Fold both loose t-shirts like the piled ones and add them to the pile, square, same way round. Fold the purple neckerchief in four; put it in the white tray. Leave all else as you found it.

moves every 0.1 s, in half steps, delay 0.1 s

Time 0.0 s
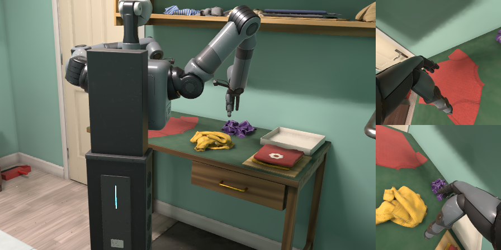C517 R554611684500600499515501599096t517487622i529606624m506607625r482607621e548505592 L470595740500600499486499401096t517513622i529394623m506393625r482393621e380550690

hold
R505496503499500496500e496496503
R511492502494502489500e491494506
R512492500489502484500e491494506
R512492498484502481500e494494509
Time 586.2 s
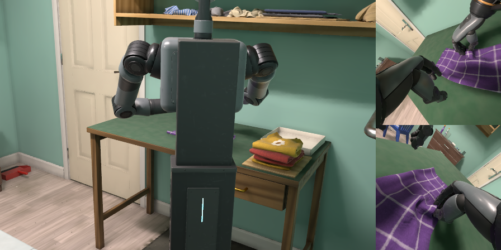C517 R528654740490599503406490532006t517537622i525559624m506561624r487557621e576581652 L505634703499600503533503405044t517483623i526423625m506423625r485422621e436593632

Rr500499500
Rt500497501i500501501
Rr500501500
Ri500499500m500498500r500504500
R500502500t500502499i500498499m500498499r500499500
Rt501508498i500495498m500497499
Rt501510497i500494498m500497499
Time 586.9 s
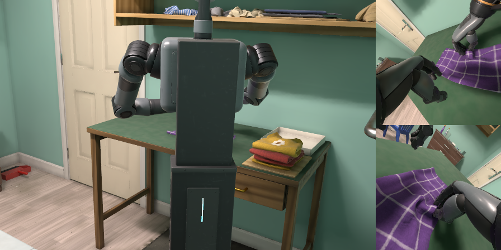C517 R529654740490599503406490532006t517537622i525559624m506560624r486558621e576581652 L505634703499600503532503405044t517483623i526423625m506423625r485422621e436593632

R498500500t501512496i500494498m500497499
Rt502518492i499489496m500495498
Rt502520491i499488495m500494497
R498500500t503521490i499486494m500494497r500499500
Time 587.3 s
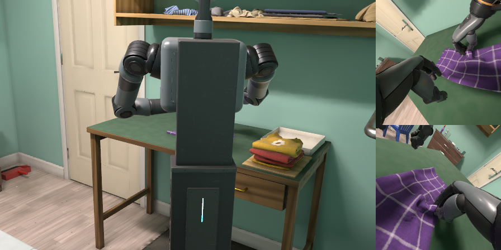C517 R529655740490599503406490532000t517543621i524557623m506557623r487555621e576581652 L505634703499600503532503405044t517483623i526423625m506423625r485422621e436593632

R496500501 L498500500
Ri499485494
Rt504520490m500494497r500499500
Rm500494498
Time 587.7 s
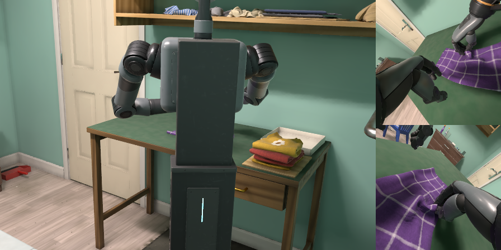C517 R528655740490599503406490532000t517545620i524557624m506556623r487554621e576580652 L505634703499600503532503405044t517483623i526423625m506423625r485422621e436593632

R502500500 L502500500
hold
Ri499484494m500493497r500499500
hold
Rt504520490
Ri499484493r500499500
Rm500493497
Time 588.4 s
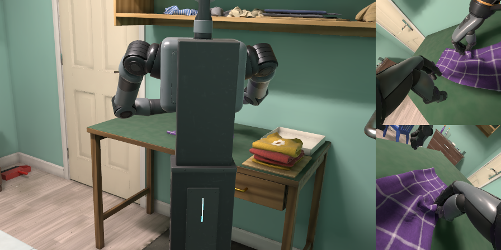C517 R528654740490599503406490532000t516546620i524557624m506555624r487552621e576581652 L505634703499600503533503405044t517483623i526423625m506423625r485422621e436593632

R500500500t504521490
R502494500500502498500
R504486497499504496500
R503482495499506496500i499483493r500499500
R505482495499506496500m500492496
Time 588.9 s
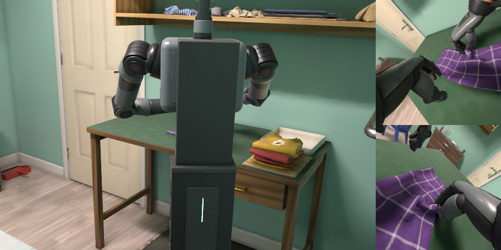C517 R529653740492600503406492534000t516546621i524557624m506555624r487552621e578581651 L505634704499600503532503405044t517483623i526423625m506423625r485422621e436593632

R505480497499506496500
R504482497497506496500t504521489
R502490498
R500496498500502500500
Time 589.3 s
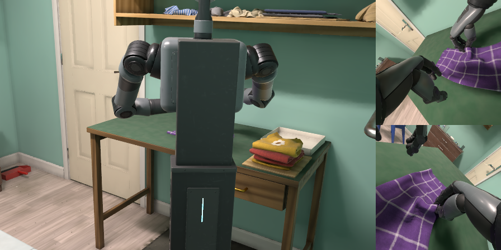C517 R530649739495600502408495538000t516546621i524557624m506555624r487551621e582582649 L505634703499600503532503405044t517483623i526423625m506423625r485422621e436593632

hold
hold
R500500500
L503502504500496500500t500503500i500497500m500496500r500497500
R500500502500496500500 L512510510500488500500t500508500i501493500m500492500r499493500
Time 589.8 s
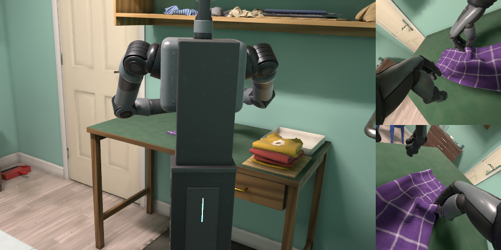C517 R530649739495600502408495539000t516546621i524557624m506555624r487551621e583583649 L505634703499600503532503405044t517483623i526423625m506423625r485422621e436593632

R500500502500492500500 L522516518500480500500
R502500502500492500500 L525518522500476500500
R502500502500492500500 L525518522500474500500
R502500502500492500500 L524520518502474500500
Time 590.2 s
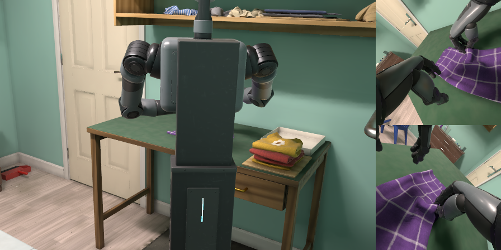C517 R530649739495600502406494535000t516546621i524556624m506555624r487551621e581582650 L509637707499600502544503410058t517491624i527416625m506416625r484416621e444594634

R500498502500494500500 L522522516502478500500
L517526515500484500500
R500500500 L513528514500488500500
L513530512500490500500
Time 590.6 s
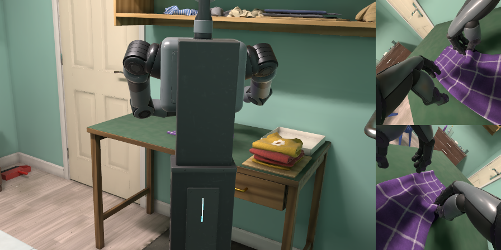C517 R530649739495600502405494531000t516546621i524556624m506555624r487551621e580580652 L513642710498600502558503419059t517491624i527416625m506415625r484415621e455594636

L510528508500492500500
L505516503
hold
hold
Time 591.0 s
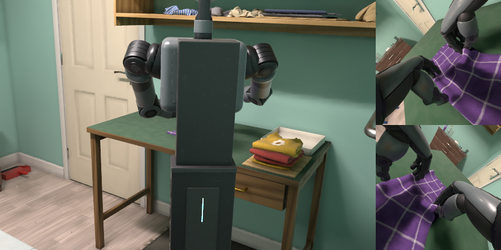C517 R530649739495600502405495531000t516546621i524556624m506555624r487551621e580580652 L516648712498600502563503422059t517491624i527416625m506415625r484415621e461593636

hold
L502508502
L504516501
L506518501
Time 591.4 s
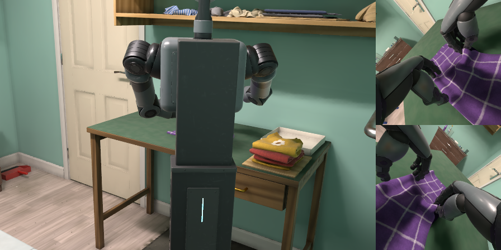C517 R530649739495600502405495531000t516546621i524556624m506555624r487551621e580580652 L515648712498600502563503422059t517491624i527416625m506415625r484415621e461593636

L506518501
L504518501
L504516501
L502510502
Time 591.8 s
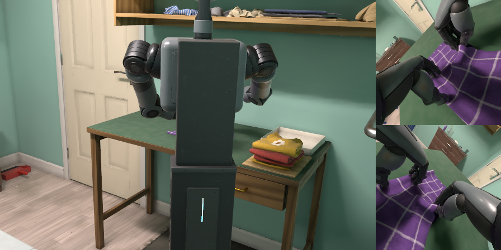C517 R530649739495600502405495531000t516546621i524556624m506555624r487551621e580580652 L517652713498600502563503422059t517491624i527416625m506415625r484415621e463593636

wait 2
Lt500498500m500501500r500502500
L498502502t501493500i500503500m500502499r501506500
L497502505502500502500t501484499i499507499m500505499
L497500505t502475497i499513499m500507499
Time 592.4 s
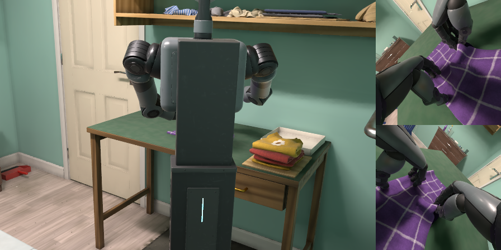C517 R530649739495600502405495531000t516546621i524556624m506555624r487551621e580580652 L517654713498600502563503422057t516490623i527417625m506416625r484418621e464593636

L496500503t502470494i499516498m500510499r500504500
L497500505t502480495i499513498m500510499r501507500
L497500505t500494499m500508499r501510500e495494507
L496498503t499503502i500502500m500505500r501508500
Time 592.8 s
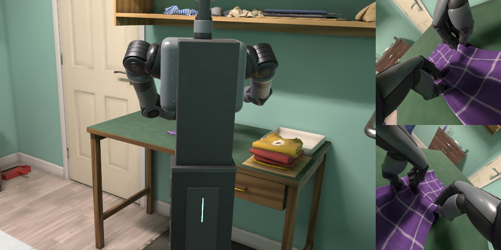C517 R530649739495600502405495531000t516546621i524556624m506555624r487551621e580580652 L516654714497600503563504422014t518461619i525434623m506427623r485424621e464593636

L496498503t499508503i500497501m500501500r500503500
Lt499513503i501494502m500498501r500498500
L498500502502500502500t499516503i501492502m500496501r500495500
L498500502t499513502m500496501
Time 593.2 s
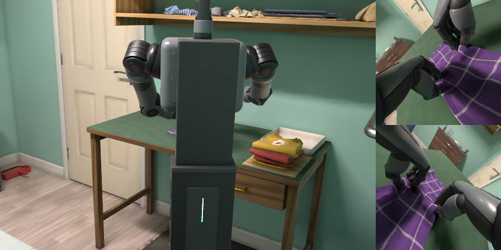C517 R530649739495600502405495531000t516546621i524556624m506555624r487551621e580580652 L516654715497600503563504422019t518467622i525433624m506430623r485431621e463592637

Li500496500
Lt500505500
hold
Lt500503500
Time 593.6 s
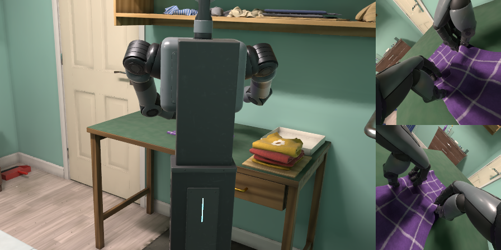C517 R530649739495600502405495531000t516546621i524556624m506555624r487551621e580580652 L515654715497600504563505422036t517479623i526427625m506427624r485427621e463592637

Lt500500501i500502500m500502500r500501500
L498500500t500496500m500501500r500505500
L496502503t500499500i500501500m500502500r500503500
Lt500496499i500502500r500505500
L496502503t501489498i500505499m500503499
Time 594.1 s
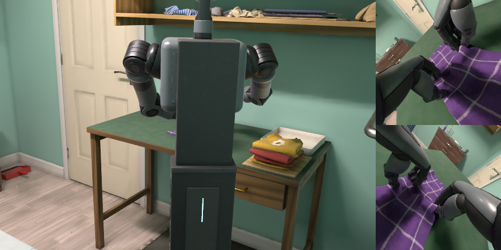C517 R530649739495600502405495531000t516546621i524556624m506555624r487551621e580580652 L515654715497600504563505422034t517478623i526428624m506428624r485430621e463592637

L497502505t502480495i499510498m500505498
L497500505502500502500t502479494i499511497m500506498r500502500
Lt502477492i499513496m500508498r500503500
L498498502i499510497m500507499r500503500
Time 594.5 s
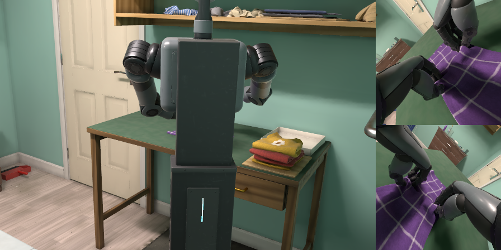C517 R530649739495600502405495531000t516546621i524556624m506555624r487551621e580580652 L515654716496600504563506422010t518461619i525437622m506433623r486433621e463592637

L496500503t501491497m500506499r500504500
Lt501494498i499507499m500504500r500504500
L496500503t501496499r500504500
Lt500499500i500505499m500502500r500504500
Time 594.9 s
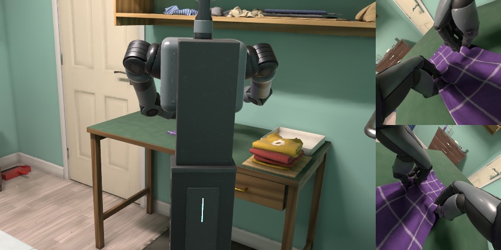C517 R530649739495600502405495531000t516546621i524556624m506555624r487551621e580580652 L514654716496600505563506422000t518454618i525440622m506439622r486438621e463592637

Lt500502502i500503500m500501501r500503500
Lt499504502i500501500m500500501r500503500
Lt499506503i500500501
L500502500t499505502i500499501r500502500
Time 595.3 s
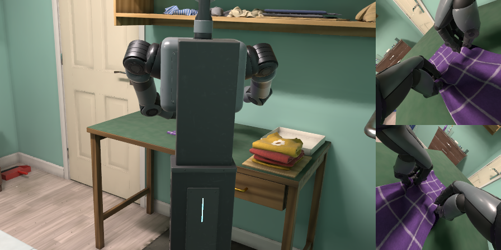C517 R530649739495600502405495531000t516546621i524556624m506555624r487551621e580580652 L514654717496600505563506422000t518457620i525442623m506440623r486442621e462592637

Lt500505502i500498501
Lm500500501
Lt500503501
Lt500503501r500501500
L500500500
hold
Lt500502501
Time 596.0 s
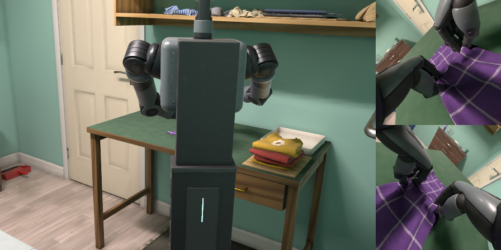C517 R530649739495600502405495531000t516546621i524556624m506555624r487551621e580580652 L514654717496600505563506422007t517464623i525440624m506440624r487445621e463592637

Lt500503501i500499500r500496500
L498500500t500501500r500499500
Lt500496499i500502500m500502500r500501500
Lt500493498i500504499m500502499
Lt500493498i500504499m500502499
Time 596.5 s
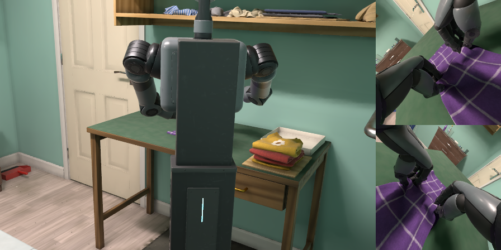C517 R530649739495600502405495531000t516546621i524556624m506555624r487551621e580580652 L514654717496600505563506422006t517462622i525440624m506441624r487444621e462592638

Lt501488496i499507498m500504499r500501500
L500500502t502485494i499509497m500505498
Lt503480490i499512495m500507497
Lt503478489i499513494m500508496r500501500
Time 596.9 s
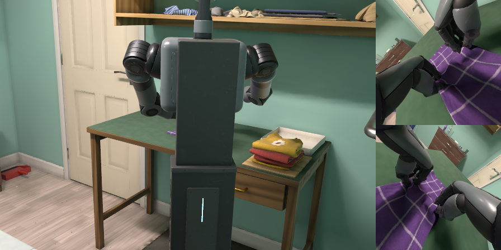C517 R530649739495600502405495531000t516546621i524556624m506555624r487551621e580580652 L514654717496600505563506422000t517457621i524443623m506442624r487445621e462592638

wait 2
L498502500m500508497
Lt503478490i499514495r500501500
hold
Li499515494m500509496
Lt503478489m500510496r500501500
hold
L498502500
Lt504477489
hold
R500498500 L498494500
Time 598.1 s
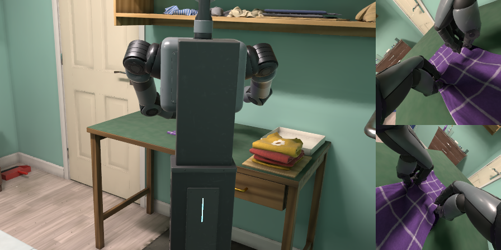C517 R530649739495600502405495531000t516546620i524556624m506555624r487551621e580580652 L514654717496600505563506422000t517456621i524443624m506442624r487447621e462592638

R498492500 L498484498500498500500i499516493r500501500
R498488502500502500500 L497476496
R498486502 L499474496498498498500
R498484500500502500500 L499474496
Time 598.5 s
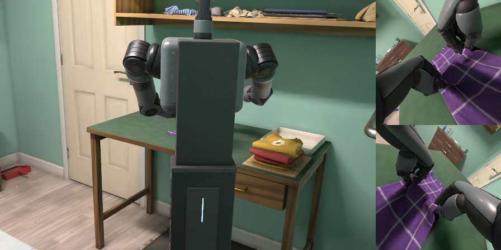C517 R530647740495600502405495532000t516546620i524556624m506555624r487551621e580580652 L513650717496600505563506423000t517456621i524443624m506443624r487448621e461592638

R498482498 L500474498500498500500
R500482498 L499476496500498500500
R502482500 L501476496
R502480500 L501478496
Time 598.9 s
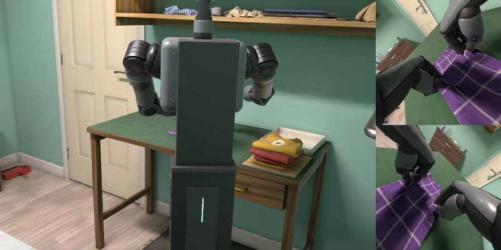C517 R530643740495600502406495532000t516546620i524556624m506555624r487551621e582580651 L513645716497600504564505424000t517456621i524443624m506443624r487448621e460592638

R502480500 L504476497500498500500
R500480500 L504476497
R500480500e513492502 L503476495
R502478500 L501476496
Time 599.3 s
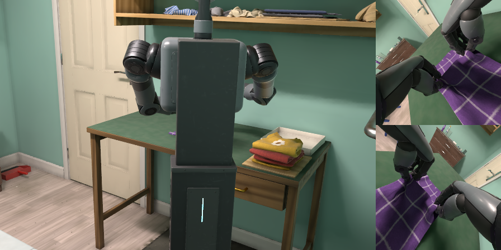C517 R530639740495600502406495532000t516546620i524556624m506555624r487551621e584580651 L514640715497600504565505424000t517456621i524443624m506443624r487448621e460591638

R502478500 L501478496
R500484498 L502482498
hold
hold
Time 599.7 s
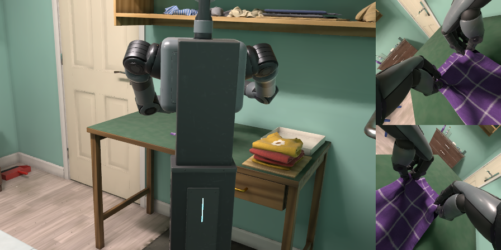C517 R530635739495600502406495532000t516546620i524556624m506555624r487551621e586578651 L514635715497600504565505424000t517456621i524443624m506443624r487448621e460591639

R500498500 L500498500e497494505
R502488500 L500486500e495492507
R502474502500502502500 L500474498502500502500
R502468502 L499470496
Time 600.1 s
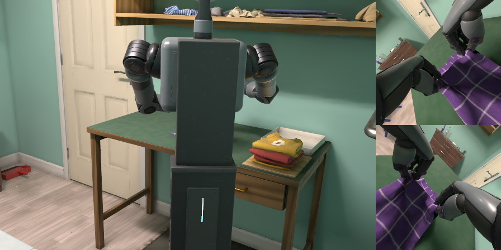C517 R531634740495600502406495532000t516546620i524556624m506555624r487551621e587578651 L514634715497600504565505424000t517456621i524443624m506443624r487448621e459590640

R502466500501502504500 L501468496500500502500
R502466500 L502468498500502502500
R504470501500504502500 L502468498502502502500
R505468503500504502500 L500468498
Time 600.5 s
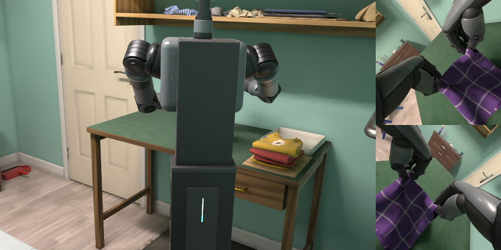C517 R531627740493600502406492534000t516546621i524556624m506555624r487551621e589577651 L514627714495600505564507424000t517456621i524443624m506443624r487448621e459589640

R502468502500502502500 L500468500502500502500
R502468502500502502500 L502470500
R502470502502502502500 L502470498503502504500
R504472501503502504500 L502472498
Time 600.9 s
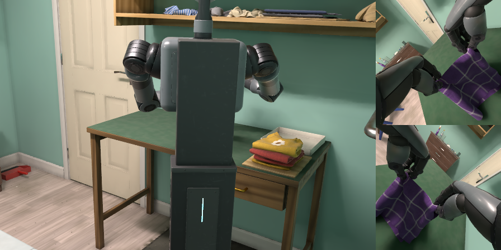C517 R532620740491600503407491536000t516546621i524556624m506555624r487551621e591576651 L514620714495600507564509424000t517456621i524443624m506443624r487448621e459588642

R504472499 L502472498
R502472500500502502500 L502472500502500502500
R502472502500502502500 L502472500e498488511
R504472501501502504500 L502472500502502502500
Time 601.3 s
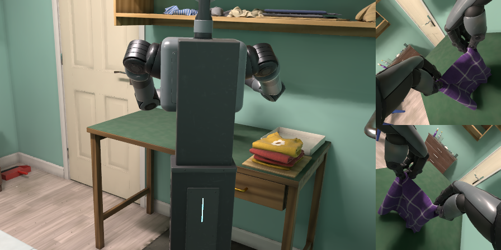C517 R532614741489599504408489537000t516546621i524556624m506555624r487551621e593575650 L515614714493599509563511423000t517456621i524443624m506443624r487448621e459587643

R504472501 L502472500502502502500
R502472502500502502500 L502472500
R502474502500502502500 L502474500502500502500
R502484500 L502484500
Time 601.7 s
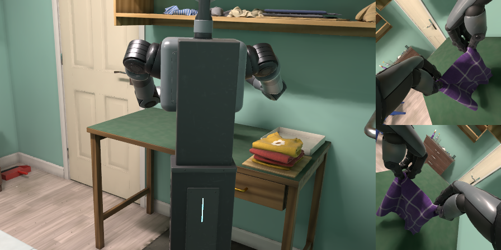C517 R533608741487599505409486538000t516546621i524556624m506555624r487551621e595574651 L515608714492599510562513423000t517456621i524443624m506443624r487448621e459585645

L500494498500500502500
hold
hold
L500500500
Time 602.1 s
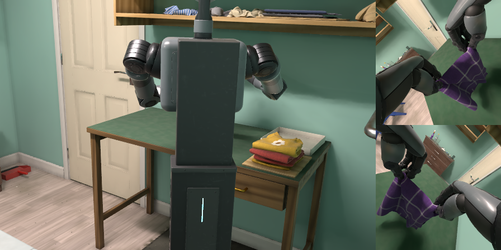C517 R533607741487599505409486538000t516546620i524556624m506555624r487551621e595573651 L515607714491599511562514423000t517456621i524443624m506443624r487448621e459584645

hold
hold
hold
hold
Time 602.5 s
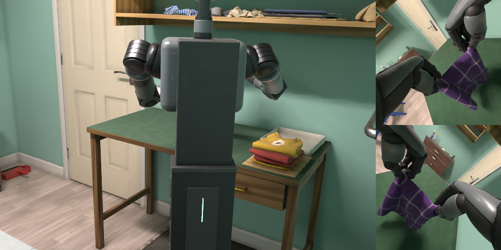C517 R533607741487599505409486538000t516546621i524556624m506555624r487551621e595573651 L515607714491599511562514423000t517456621i524443624m506443624r487448621e459584645

hold
hold
hold
hold
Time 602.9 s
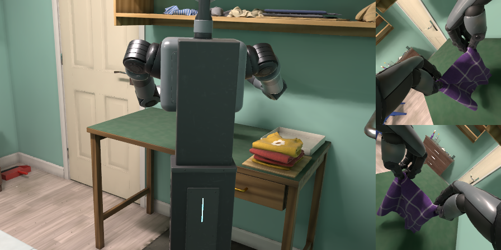C517 R533607741487599505409486538000t516546621i524556624m506555624r487551621e595574651 L515607714491599511562514423000t517456621i524443624m506443624r487448621e459584645

hold
hold
hold
hold
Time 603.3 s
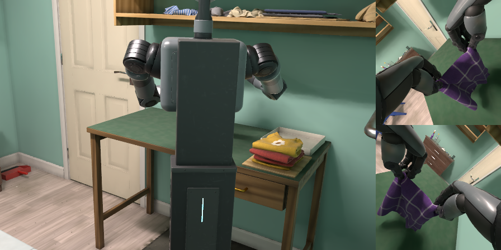C517 R533607741487599505409486538000t516546621i524556624m506555624r487551621e595574651 L515607714491599511562514423000t517456621i524443624m506443624r487448621e459584645

hold
hold
R504498501504506501500 L498498502499504504500
R506496501507510503500 L497496507499508506500
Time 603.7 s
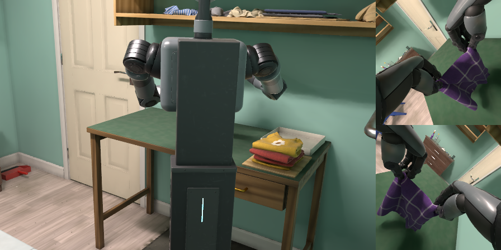C517 R533607741487599505409486539000t516546621i524556624m506555624r487551621e595574651 L515607714491599511562514423000t517456621i524443624m506443624r487448621e459584645

R508496500507510505500 L498494509500510508500
R508496500507510505500 L498494509500512510500
R511494502507516507500 L496494511504516509500
R511492502508520509500 L495494515506518509500
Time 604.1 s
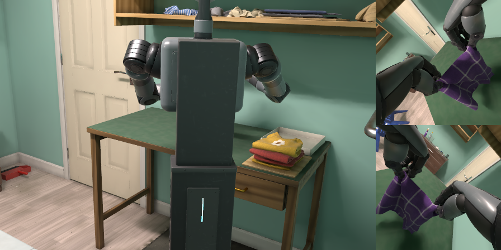C517 R535606741485598512413481545000t516546621i524556624m506555624r487551621e598576647 L515606716485598511554518418000t517456621i524443624m506443624r487448621e458582647

R513490502508520509500 L493492516508520509500
R513492502510520508500 L493492516510520510500
R512492500510520510500 L495492517510522508500m500510496
R512492500510522510500 L496492519510522508500
